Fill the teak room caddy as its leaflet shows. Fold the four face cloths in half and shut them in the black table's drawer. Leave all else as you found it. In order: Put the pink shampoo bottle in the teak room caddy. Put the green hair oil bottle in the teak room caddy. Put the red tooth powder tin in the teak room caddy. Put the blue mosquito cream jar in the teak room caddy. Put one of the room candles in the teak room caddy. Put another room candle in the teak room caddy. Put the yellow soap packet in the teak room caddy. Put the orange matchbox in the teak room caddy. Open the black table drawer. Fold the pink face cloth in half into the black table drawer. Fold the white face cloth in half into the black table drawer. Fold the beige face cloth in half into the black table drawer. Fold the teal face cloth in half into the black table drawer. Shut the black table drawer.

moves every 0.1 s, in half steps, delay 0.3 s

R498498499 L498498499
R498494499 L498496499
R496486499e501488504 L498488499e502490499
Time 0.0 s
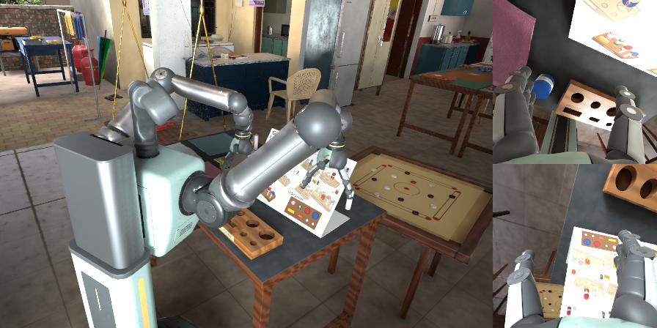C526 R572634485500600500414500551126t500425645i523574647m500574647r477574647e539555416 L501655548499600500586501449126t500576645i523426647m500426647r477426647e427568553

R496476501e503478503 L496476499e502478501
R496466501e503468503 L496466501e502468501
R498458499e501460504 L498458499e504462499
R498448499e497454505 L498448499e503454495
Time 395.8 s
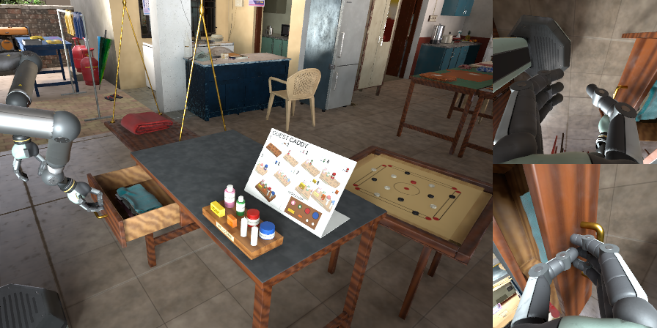C526 R349704554549578538438562452000t500496643i523502646m500510647r477502646e361593491 L281672555500600500579500561036t500528645i523474647m500474647r477474646e266569619

R554500540e502508491
R554500540m500496499
R554500540
R551498538
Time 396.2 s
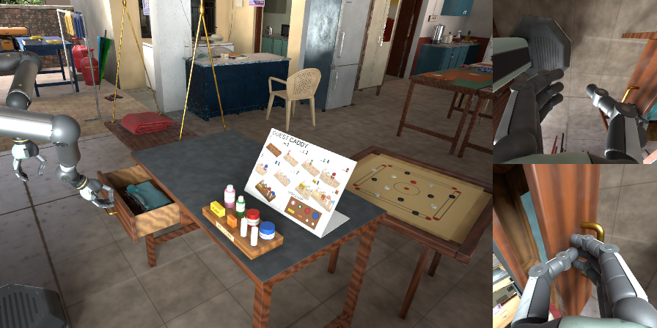C526 R357704561549578538438562452000t500496643i523502646m500510647r477502646e362594488 L281672555500600500579500561036t500528645i523474647m500474647r477474646e266569619

R551498538
R554498540
R554498540501502502500
R551498538
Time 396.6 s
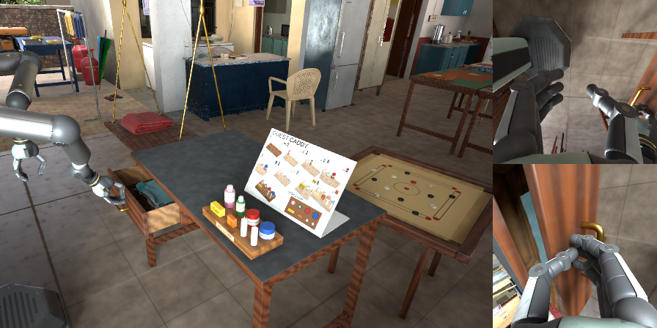C526 R367704568549578538438562452000t500496643i523502646m500510648r477502646e361594490 L281672555500600500579500561036t500528645i523474647m500474647r477474646e266569619

R546498533
R543498530
R538498527
R533498522
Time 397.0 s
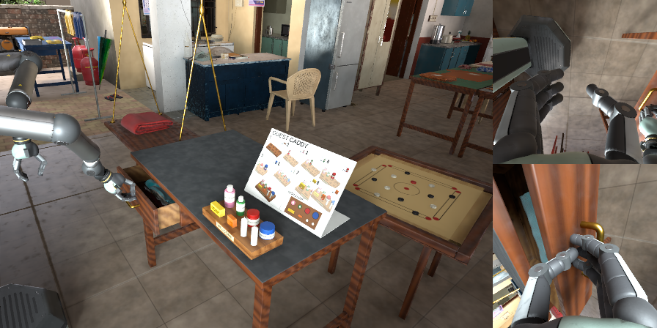C526 R377704576549578538438562452000t500496643i523502646m500510648r477502646e359594494 L281672555500600500579500561036t500528645i523474647m500474647r477474646e266569619

R525498518
R520498513
hold
hold
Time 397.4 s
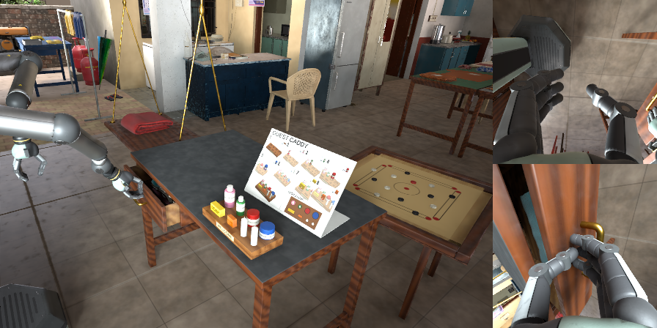C526 R383704580549578538438562452000t500496643i523502646m500510648r477502646e358595496 L281672555500600500579500561036t500528645i523474647m500474647r477474646e266569619

hold
R510498506
R513498509m500496499
R515498511
R518498512
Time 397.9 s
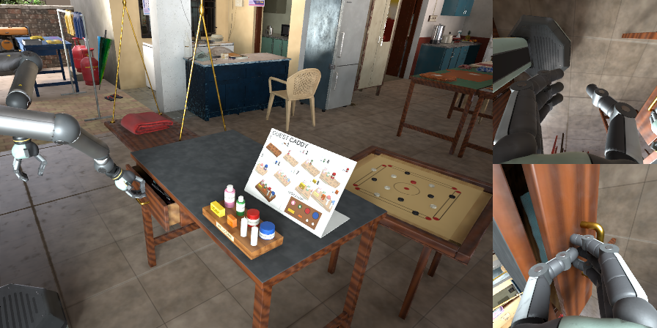C526 R385704582549578538438562452000t500496643i523502646m500510648r477502646e357595497 L281672555500600500579500561036t500528645i523474647m500474647r477474646e266569619

R518498512
R518498512
R517498510
R517498510
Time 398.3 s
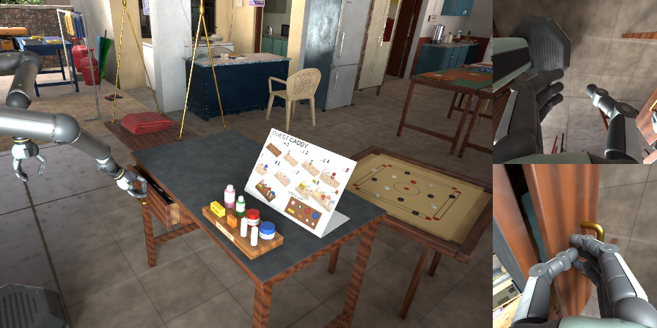C526 R386704583549578538438562452000t500496643i523502646m500510648r477502646e357596497 L281672555500600500579500561036t500528645i523474647m500474647r477474646e266569619

R518498512
R518498512
R515496511
R515496511t500496501
